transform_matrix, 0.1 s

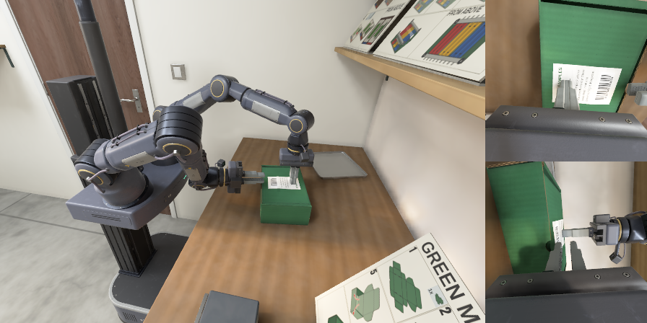R 519 -10 928, 95 30 -9, 8 3 100, 14. L 634 13 918, 0 0 -100, -99 -14 0, 0. Base. Camera 593 -679 1381, -18 85 -50, 98 21 0
right matrix: -0.303 0.085 0.949 0.519 0.953 0.028 0.302 -0.010 0.000 0.996 -0.089 0.928; gripper: 0.014
left matrix: 0.135 -0.991 -0.003 0.634 -0.991 -0.135 0.002 0.013 -0.002 0.002 -1.000 0.918; gripper: 0.000
base: 0.000 0.000 0.000

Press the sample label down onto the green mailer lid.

right matrix: -0.302 0.084 0.950 0.491 0.953 0.028 0.301 -0.019 -0.001 0.996 -0.088 0.932
left matrix: 0.135 -0.991 -0.003 0.613 -0.991 -0.135 0.002 0.011 -0.002 0.003 -1.000 0.925
